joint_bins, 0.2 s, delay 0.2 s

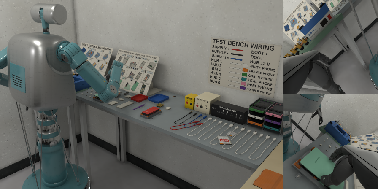R joints 31 31 -29 111 68 -88 -46, 402 -131 850, 0 -1 -100, 1 100 -1, 58, tips 15 12 124, 21 83 126, 4 86 125. L joints -66 -9 23 129 60 -29 -56, 80 306 720, 0 0 -100, -100 -1 0, 96, tips 15 12 123, 21 -106 124, 4 -106 125. Torso joints 295. Base. Camera -846 -1575 1543, 70 62 -36, 66 -75 -1

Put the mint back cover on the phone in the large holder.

128 128 128 128 128 128 128 113 128 128 128 128 128 128 128 128 128 128 128 128 128 128 128 128 255 128 128 128 128 128 128 128 128 128 128 128 128 128
